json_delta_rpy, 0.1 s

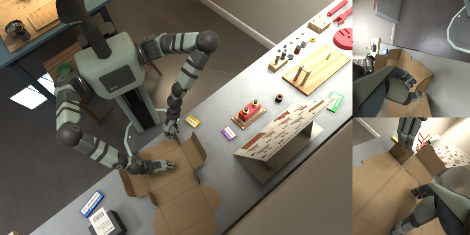R 513 -1 22, 0 0 -100, 17 99 0, 81, tips 12 -10 103, 17 89 104, 3 90 105, -11 90 102. L 396 128 74, 38 20 -90, -1 98 21, 20, tips 13 -23 105, 18 -56 105, 3 -56 105, -11 -55 102. Base. Camera 903 73 1170, -47 8 -88, 43 89 -15

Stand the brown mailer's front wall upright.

{"right": {"position": {"x": 0.0, "y": -0.1, "z": -3.9}, "grip": 0.99}, "left": {"position": {"x": 0.1, "y": 0.3, "z": -3.5}, "rotation": {"roll": 0.0, "pitch": 0.0, "yaw": -0.2}, "grip": 0.14, "thumb": {"thumb_x": 0.0, "thumb_y": -1.2, "thumb_z": 0.0}, "index": {"index_x": 0.0, "index_y": 1.3, "index_z": 0.0}, "middle": {"middle_x": 0.0, "middle_y": 1.3, "middle_z": 0.0}, "ring": {"ring_x": 0.0, "ring_y": 1.8, "ring_z": 0.0}}}
